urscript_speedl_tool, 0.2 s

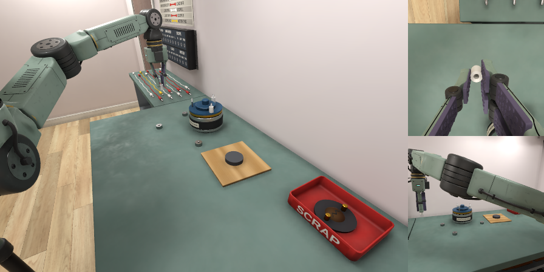R -206 266 876, 0 100 0, 89 0 46, 13. Base. Camera 403, -2 54 84, 100 4 0

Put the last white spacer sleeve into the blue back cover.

speedl(in_tool([-0.179, 0.049, -0.125, 0.00, 0.00, 0.00]), a=5)
rq_move(235)
set_base([0.000, 0.000, 0.00])
